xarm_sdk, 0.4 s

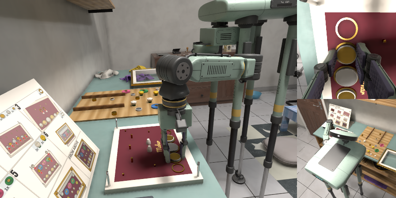R 517 545 38, 0 0 -100, 100 -1 0, 33. Base. Camera 618 1007 383, -7 -93 -35, -99 9 -5
arm.set_servo_cartesian([516.7, 544.9, 38.3, -179.9, 0.2, 89.7])
arm.set_gripper_position(233)
base.move(0.0, 0.0, 0.0)

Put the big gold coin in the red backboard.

arm.set_servo_cartesian([516.6, 545.0, 38.2, -179.9, 0.2, 89.7])
arm.set_gripper_position(313)
base.move(-0.2, 0.0, 0.0)
